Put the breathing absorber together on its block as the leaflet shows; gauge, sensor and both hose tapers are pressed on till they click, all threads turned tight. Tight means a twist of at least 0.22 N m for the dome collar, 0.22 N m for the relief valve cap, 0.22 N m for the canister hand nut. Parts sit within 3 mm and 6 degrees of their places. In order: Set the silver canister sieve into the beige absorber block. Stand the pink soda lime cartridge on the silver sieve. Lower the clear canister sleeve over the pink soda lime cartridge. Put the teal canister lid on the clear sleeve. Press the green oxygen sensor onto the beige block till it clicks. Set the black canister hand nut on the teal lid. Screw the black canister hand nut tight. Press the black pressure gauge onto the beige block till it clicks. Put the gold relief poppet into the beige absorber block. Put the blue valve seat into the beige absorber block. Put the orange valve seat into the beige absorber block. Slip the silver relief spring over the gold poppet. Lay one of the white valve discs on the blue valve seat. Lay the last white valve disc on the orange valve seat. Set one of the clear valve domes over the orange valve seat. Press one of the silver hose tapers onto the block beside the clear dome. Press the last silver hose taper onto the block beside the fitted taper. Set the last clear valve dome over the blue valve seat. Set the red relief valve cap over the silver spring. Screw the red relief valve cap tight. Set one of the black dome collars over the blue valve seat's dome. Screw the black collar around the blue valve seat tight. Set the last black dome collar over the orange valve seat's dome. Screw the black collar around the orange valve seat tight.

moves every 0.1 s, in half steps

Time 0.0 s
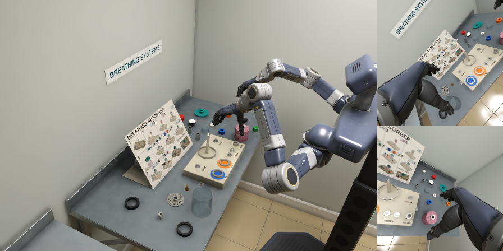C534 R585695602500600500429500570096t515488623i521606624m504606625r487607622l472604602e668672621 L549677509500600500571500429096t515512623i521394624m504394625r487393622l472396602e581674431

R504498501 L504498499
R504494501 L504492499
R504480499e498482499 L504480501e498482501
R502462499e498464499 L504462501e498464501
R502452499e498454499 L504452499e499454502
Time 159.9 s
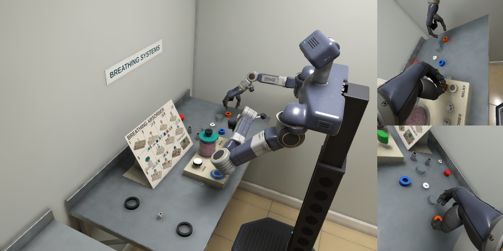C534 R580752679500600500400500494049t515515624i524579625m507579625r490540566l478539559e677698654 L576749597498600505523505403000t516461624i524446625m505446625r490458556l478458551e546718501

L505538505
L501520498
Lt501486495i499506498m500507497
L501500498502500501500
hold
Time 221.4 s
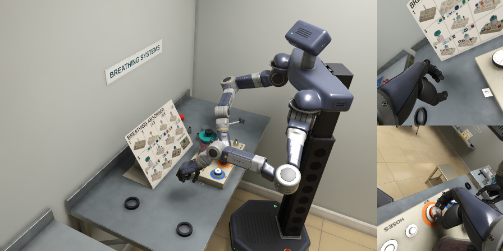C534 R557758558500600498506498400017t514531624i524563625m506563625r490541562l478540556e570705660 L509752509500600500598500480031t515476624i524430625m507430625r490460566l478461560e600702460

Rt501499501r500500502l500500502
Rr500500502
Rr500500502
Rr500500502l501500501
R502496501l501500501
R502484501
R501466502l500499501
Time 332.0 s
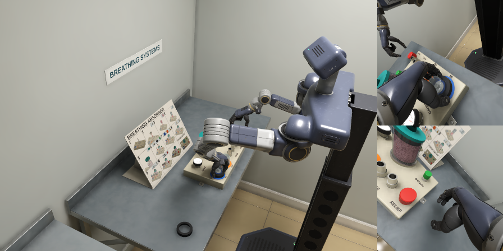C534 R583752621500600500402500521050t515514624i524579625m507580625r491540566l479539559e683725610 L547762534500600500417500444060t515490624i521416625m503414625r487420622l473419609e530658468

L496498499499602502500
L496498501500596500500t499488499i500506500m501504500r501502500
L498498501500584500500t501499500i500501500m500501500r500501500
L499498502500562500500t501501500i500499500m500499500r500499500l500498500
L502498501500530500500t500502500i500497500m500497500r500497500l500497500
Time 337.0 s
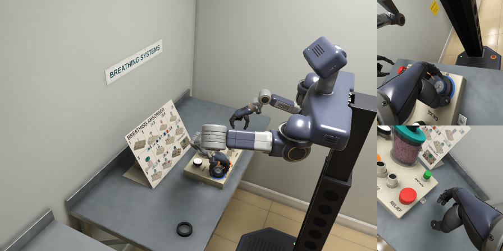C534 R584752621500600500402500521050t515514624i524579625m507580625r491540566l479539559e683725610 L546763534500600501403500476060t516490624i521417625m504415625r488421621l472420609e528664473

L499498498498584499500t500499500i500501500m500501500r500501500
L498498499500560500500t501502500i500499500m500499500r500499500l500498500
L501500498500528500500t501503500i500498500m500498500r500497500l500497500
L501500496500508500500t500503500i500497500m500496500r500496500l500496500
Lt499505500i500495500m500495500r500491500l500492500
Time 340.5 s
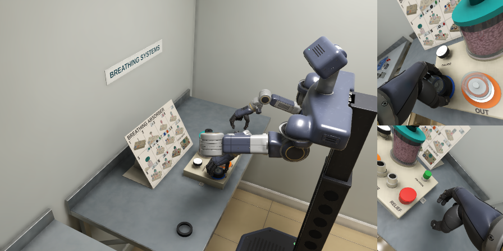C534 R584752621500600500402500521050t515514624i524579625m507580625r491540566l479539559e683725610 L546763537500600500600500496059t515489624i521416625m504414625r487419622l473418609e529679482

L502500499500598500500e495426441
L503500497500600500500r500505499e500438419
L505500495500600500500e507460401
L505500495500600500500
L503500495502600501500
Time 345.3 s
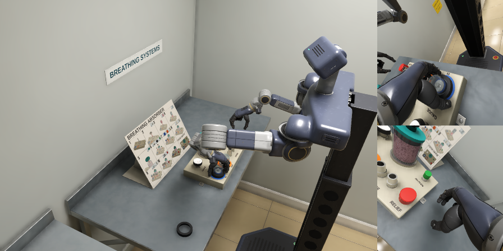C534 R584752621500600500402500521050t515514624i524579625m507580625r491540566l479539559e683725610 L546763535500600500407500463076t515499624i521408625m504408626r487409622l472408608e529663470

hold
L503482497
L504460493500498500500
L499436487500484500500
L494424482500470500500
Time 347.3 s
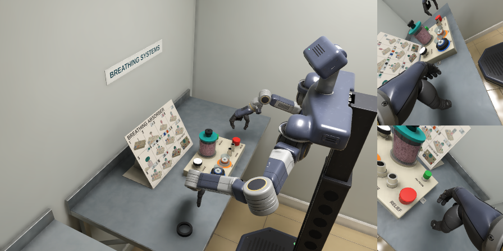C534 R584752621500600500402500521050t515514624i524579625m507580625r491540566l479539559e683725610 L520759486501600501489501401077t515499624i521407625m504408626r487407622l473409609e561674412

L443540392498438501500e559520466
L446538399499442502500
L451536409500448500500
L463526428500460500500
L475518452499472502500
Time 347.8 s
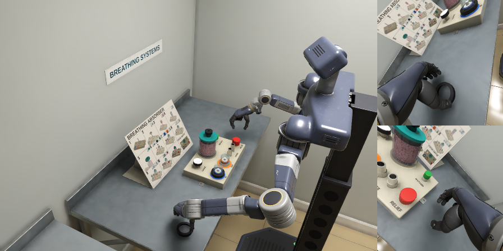C534 R584752621500600500402500521050t515514624i524579625m507580625r491540566l479539559e683725610 L507768462500600501536501407077t515499624i521407625m504408626r487407622l473409609e573680406

L488508474498484501500
hold
hold
hold
hold
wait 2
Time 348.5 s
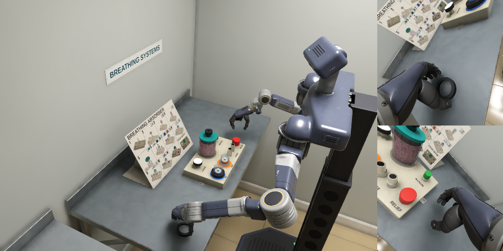C534 R584752621500600500402500521050t515514624i524579625m507580625r491540566l479539559e683725610 L506769460500600500540500408077t515499624i521407625m504408626r487407622l473409609e574680405

L503498503
hold
hold
hold
L502512501
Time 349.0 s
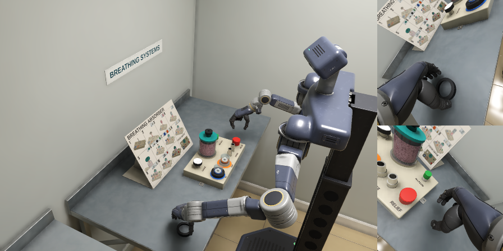C534 R584752621500600500402500521050t515514624i524579625m507580625r491540566l479539559e683725610 L506769460500600500540500408077t515499624i521407625m504408626r487407622l473409609e574680405

L502524499t500496500i500504500m500504500r500504500l499504501
L502528499t500495500i500505500m500505500r500505500l499505501
L502524501t500495500i500505500l499503500
L502512501t500495500i500505500m500505500r500505500l500499499
Lt499495500i500505500m500505500r500505500l500497498
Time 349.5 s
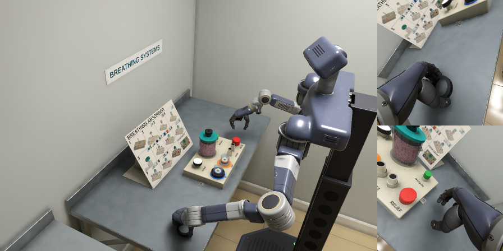C534 R584752621500600500402500521050t515514624i524579625m507580625r491540566l479539559e683725610 L506775460500600500540500408064t516493624i521414625m504414626r487413622l473418611e573684406

L502498501t499495500i500505500m500505500r500505500l499497498
Lt499500500i500505500m501500500r500505500l499492498
Lt500496500i500501500m500501500r500505500
Lt501487500i500504500m500503499
Lt502479499i500508500m500505499l500498499
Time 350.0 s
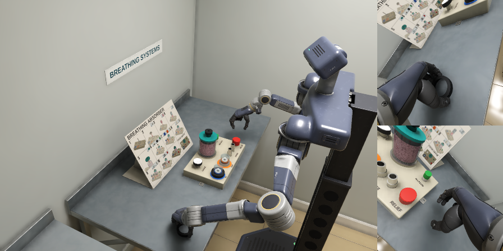C534 R584752621500600500402500521050t515514624i524579625m507580625r491540566l479539559e683725610 L506775460500600500540500408061t515492625i521416625m504414625r487420622l473410609e573684406

Lt501478498i500510499m500506499
Li499512499m500508499r501503500l500501500e506512500
Ll500502501e515528500
Le523542500
Lm501508499r500503499e528552503
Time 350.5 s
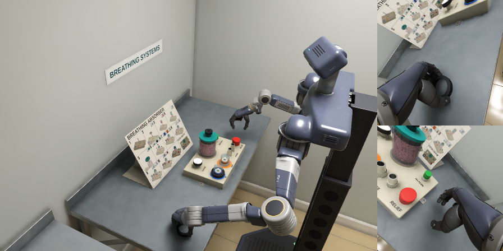C534 R584752621500600500402500521050t515514624i524579625m507580625r491540566l479539559e683725610 L506775460500600500540500408060t516490625i521417625m503415625r488420622l473412610e576689406

Ll500499500e529558508
Le528560511
Le525562517
Le524562521
Le522560526
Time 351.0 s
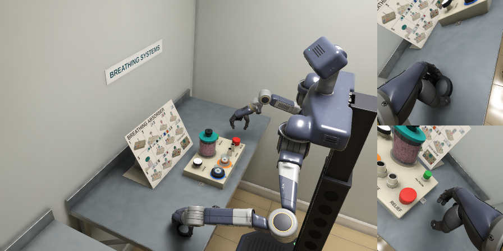C534 R584752621500600500402500521050t515514624i524579625m507580625r491540566l479539559e683725610 L506775460500600500540500408060t516490625i521417625m504415625r487420621l473412610e584706410

Le519560532
Le516560535
Le513558538
Le510554542
Le506552547
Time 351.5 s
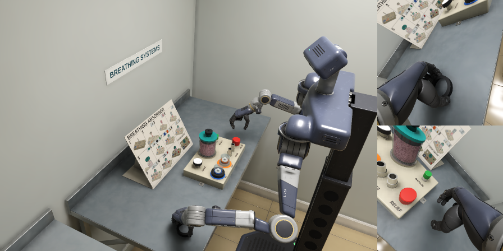C534 R584752621500600500402500521050t515514624i524579625m507580625r491540566l479539559e683725610 L506775460500600500540500408060t516490625i521417625m504415625r487420621l473412610e588721419

Le504548549
Le500544549
Le497540551
Lt499480497i500511499e495536550
Le493532550
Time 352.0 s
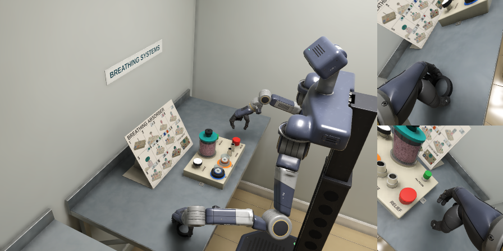C534 R584752621500600500402500521050t515514624i524579625m507580625r491540566l479539559e683725610 L506775460500600500540500408060t516491625i521417625m504415625r487420621l473412610e589733433

Le491528549
L500496500e491520543
L502482501e491508520
L505466503500502500500e494498500
L512446518500506500500e495492488
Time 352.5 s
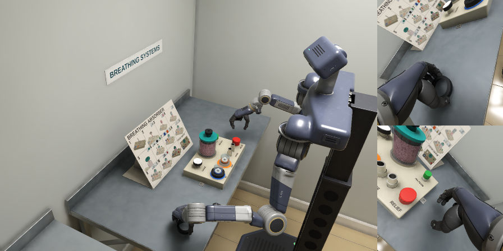C534 R584752621500600500402500521050t515514624i524579625m507580625r491540566l479539559e683725610 L507770461500600500539500408060t515491624i521417625m504415625r487420621l473412610e587737441

L520436534500508500500e495492486
L533438556500510500500
L543448575500512500500
L548462587500514500500
L549472589501514498500
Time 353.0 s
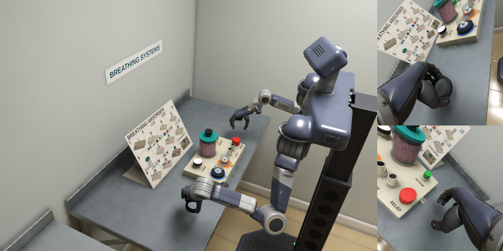C534 R584752621500600500402500521050t515514624i524579625m507580625r491540566l479539559e683725610 L516756479500600499528499404060t515491624i521417625m504415625r487420621l473412610e587738442

L549476589502514499500
L549476589502512501500
L549476589500512500500
L551478590500512500500
L551478590502514501500
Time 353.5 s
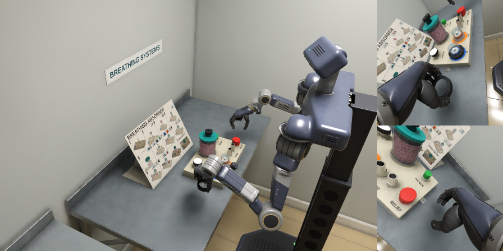C534 R584752621500600500402500521050t515514624i524579625m507580625r491540566l479539559e683725610 L530750504500600499517500401060t515491624i521417625m504415625r487420621l473412610e587741449

L549478589502514501500
L550478587500512500500
L550476587501512498500
L549476589502512499500
L549478589502512501500
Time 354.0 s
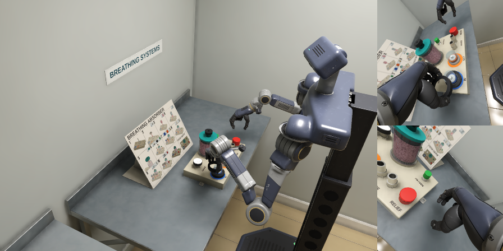C534 R584752621500600500402500521050t515514624i524579625m507580625r491540566l479539559e683725610 L543744529500600500505500400060t515491624i521417625m504415625r487420621l473412610e578740453

L552478588502514501500
L550480587502514501500
L549490589500512500500
L548504585500512500500
L538528568502510501500
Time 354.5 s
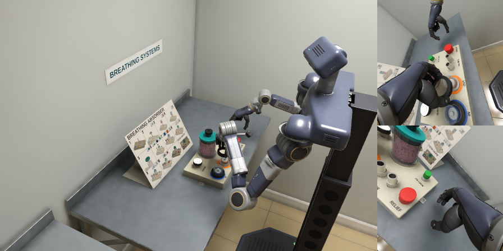C534 R584752621500600500402500521050t515514624i524579625m507580625r491540566l479539559e683725610 L556742553500600499492499400060t515491624i521417625m504415625r487420621l473412610e563735464

L526544544502508501500
L513544520502506501500
L505534503502504499500
L501518498
hold
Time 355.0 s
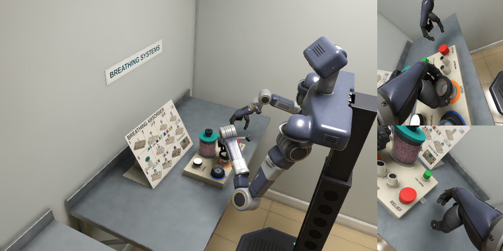C534 R584752621500600500402500521050t515514624i524579625m507580625r491540566l479539559e683725610 L558751557501600500489500401060t515491624i521417625m504415625r487420621l473412610e567737466

hold
hold
Lt501479498m500507499
L501500496
L500500494
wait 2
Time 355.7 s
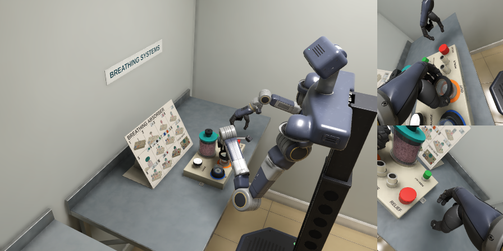C534 R584752621500600500402500521050t515514624i524579625m507580625r491540566l479539559e683725610 L558751557501600500489500401060t515491624i521417625m504415625r487420621l473412610e567737466

hold
L503504497
L503508497
L501508496
L501508498
L501508498
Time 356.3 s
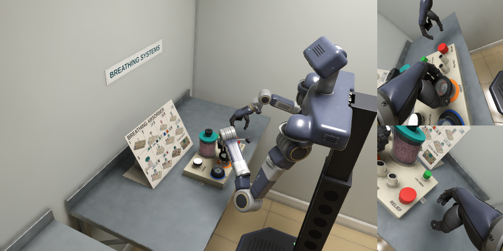C534 R584752621500600500402500521050t515514624i524579625m507580625r491540566l479539559e683725610 L558753557501600500489500401060t515491624i521417625m504415625r487420621l473412610e569738465

L501506498
hold
hold
hold
L501510498
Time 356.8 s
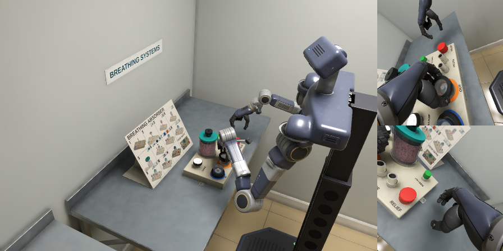C534 R584752621500600500402500521050t515514624i524579625m507580625r491540566l479539559e683725610 L558754557501600500489500401060t515491624i521417625m504415625r487420621l473412610e570739465

L501522498
L501526498
L502522499
L502518499
L501512498
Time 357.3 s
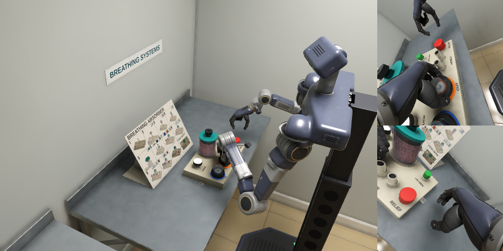C534 R584752621500600500402500521050t515514624i524579625m507580625r491540566l479539559e683725610 L558761557501600500489500401060t515491624i521417625m504415625r487420621l473412610e574740464

L501508498
L501506498
hold
hold
hold
L501498496499528502500
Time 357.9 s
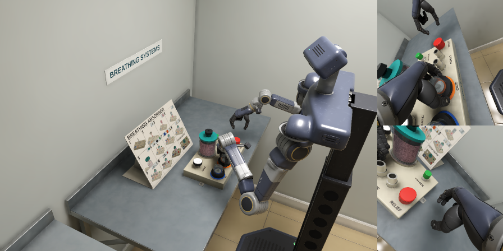C534 R584752621500600500402500521050t515514624i524579625m507580625r491540566l479539559e683725610 L558762557501600500489500401060t515491624i521417625m503415625r487420621l473412610e575741464

L502500494499558502500
L500500492500578500500
L500500492501588498500
L498500493501594498500
L498500493500596500500
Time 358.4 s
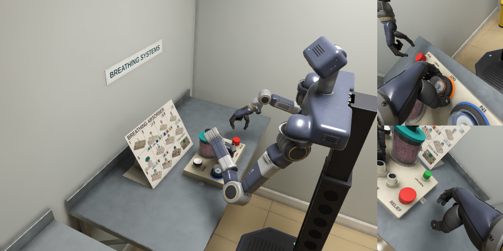C534 R584752621500600500402500521050t515514624i524579625m507580625r491540566l479539559e683725610 L558762556500600500433500426060t515490624i521417625m503415625r487420621l473412610e555730470

L497500495500594500500
L497500495500592500500t500485499i499508500m501506500r501502500
L499498496502584501500t500495500i500503500m500502500r500501500
L499498498502568501500t500501500i500499500m500499500r500499500
L501500498500538500500t500502500i500498500m500497500r500498500l500498499
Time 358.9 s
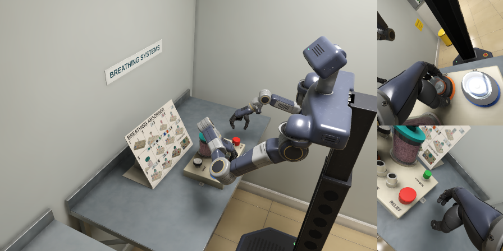C534 R584752621500600500402500521050t515514624i524579625m507580625r491540566l479539559e683725610 L556762555500600500400500506062t516492624i521416625m503414626r487420621l473412610e544716487

L501498498500514500500t500502500i500496500m500496500r500496500l500496499
Lt500503500i500496500m500495500r500495500l500495498
L501500498t499504500i500495500m500498500r500491500
Lt499503500l499497499
hold
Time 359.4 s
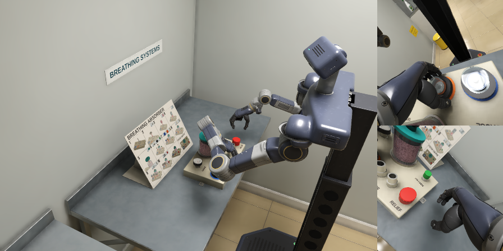C534 R584752621500600500402500521050t515514624i524579625m507580625r491540566l479539559e683725610 L556762555500600500401500512072t515497624i521410626m503410626r487411621l473410609e543715488

Lm501500500
L501500498
Lt500499500
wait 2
L503498497500472500500
L503496497500442500500
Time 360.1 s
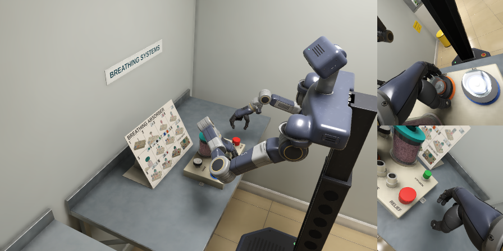C534 R584752621500600500402500521050t515514624i524579625m507580625r491540566l479539559e683725610 L557762555500600500400500497072t515497624i521410625m504410626r487409621l472409609e544716486

L505494497500422500500e529546437
L504492499500412500500
L506492500500408500500
L506492502500406500500
L506496502500406500500
